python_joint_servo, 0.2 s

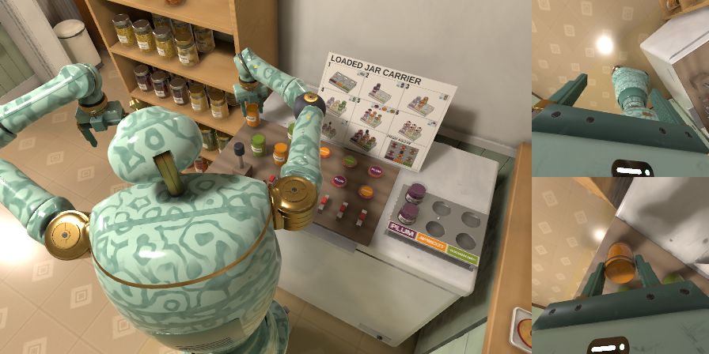R joints 100 25 -89 61 -126 110 -7, 632 -200 93, 0 0 -100, 13 -99 0, 52. L joints 128 51 -93 115 157 -123 109, 420 218 248, 0 0 -100, 0 -100 0, 110. Torso joints 270. Base. Camera -327 -144 968, 60 -5 -80, -15 -99 -4
right.servo_j([1.753, 0.430, -1.559, 1.060, -2.205, 1.927, -0.120])
right.gripper.move(0.052)
left.servo_j([2.234, 0.888, -1.619, 2.013, 2.735, -2.151, 1.900])
left.gripper.move(0.110)
torso.move(0.270)
base.move(0.000, 0.000, 0.000)

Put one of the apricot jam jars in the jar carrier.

right.servo_j([1.843, 0.484, -1.575, 1.130, -2.186, 2.010, -0.147])
right.gripper.move(0.038)
left.servo_j([2.234, 0.888, -1.619, 2.014, 2.735, -2.151, 1.901])
